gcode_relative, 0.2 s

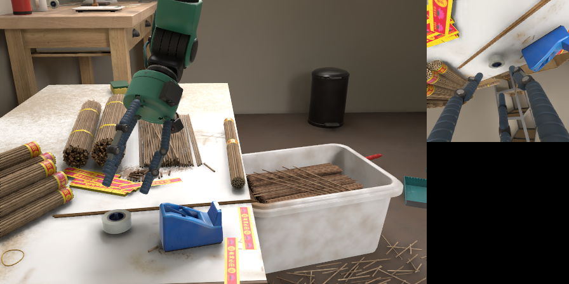R 685 -169 86, 29 70 -65, -93 3 -37, 74. Camera 532 471 409, -1 -93 -37, -100 2 -1

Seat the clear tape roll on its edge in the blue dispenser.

G91 G1 X0.6 Y1.4 Z-2.7 A0.3 B-0.1 C0.4 S74.2
